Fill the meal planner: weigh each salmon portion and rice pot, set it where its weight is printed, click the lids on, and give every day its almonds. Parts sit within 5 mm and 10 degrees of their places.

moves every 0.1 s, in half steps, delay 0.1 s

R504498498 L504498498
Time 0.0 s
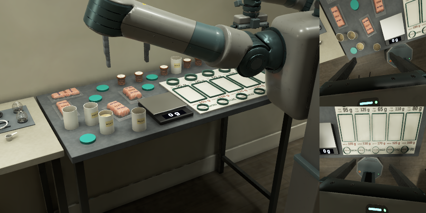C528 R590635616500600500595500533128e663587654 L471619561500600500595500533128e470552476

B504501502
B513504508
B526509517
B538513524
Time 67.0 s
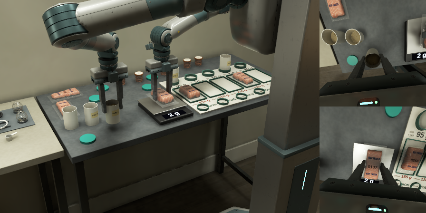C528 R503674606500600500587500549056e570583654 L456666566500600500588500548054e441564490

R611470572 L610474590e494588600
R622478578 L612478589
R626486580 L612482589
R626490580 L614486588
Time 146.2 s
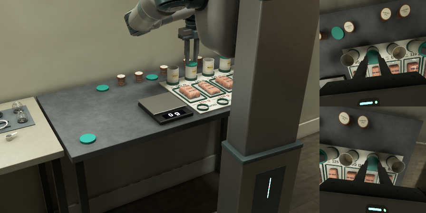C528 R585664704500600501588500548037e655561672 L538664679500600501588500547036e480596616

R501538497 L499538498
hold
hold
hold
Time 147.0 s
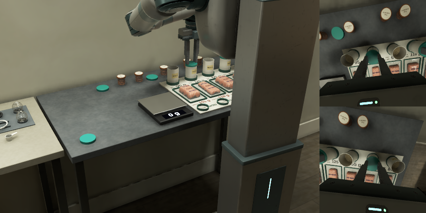C528 R584664704500600500588500548037e655561673 L538664679500600500588500547036e480596617

R449388484500504500500 L479428468e459470502
R417396474502510499515 L459432440500500500504
R387432471500516500500 L437454417
R366464474500522500513 L422474404499500498506
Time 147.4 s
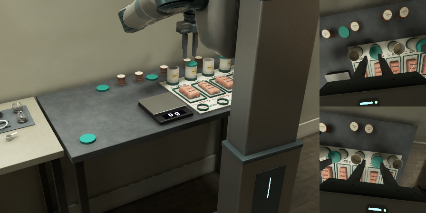C528 R574648702500600501590500544056e650553675 L533654672500600501588500547040e470593615

R358494476500528500500e377506529 L414490397
R356512475500530500509e368516524 L412498391497500499507
R359524471500534500500e364524517 L411502389
R360532470500536500500e361532510 L412504387498500501508
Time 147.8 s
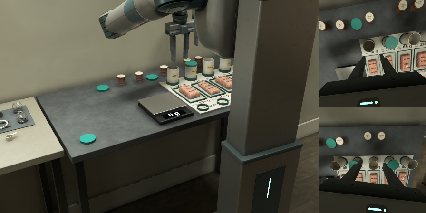C528 R550648698500600500596500528078e629554679 L519653655500600501588499547054e452596603

R360538470501538502500e359538502 L412506387
R359542473501538502500e358540493 L412510387498500501507
R362548474501536502500 L410514387
R363552476501536502503 L411516389498500501506
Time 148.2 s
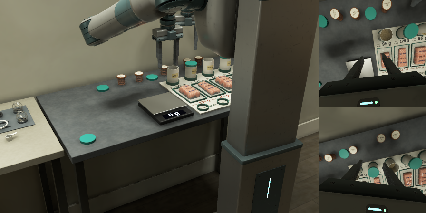C528 R527655694500600499600500507078e606560678 L505654637500600501588499547069e437597587

R366556474503534501500 L411516389
R368556473503532501500 L413516388498500501505e417488384
R371558474503528501500 L413516388e421482378
R376558476501524502500 L414516390e426476374
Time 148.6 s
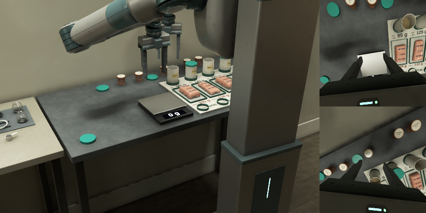C528 R505665689501600499599499488081e584569672 L490657619500600501588500547080e423596568

R398550479501518502500 L415518389e432472368
R424538485 L415518389
R456522492 L416520391
L416520391
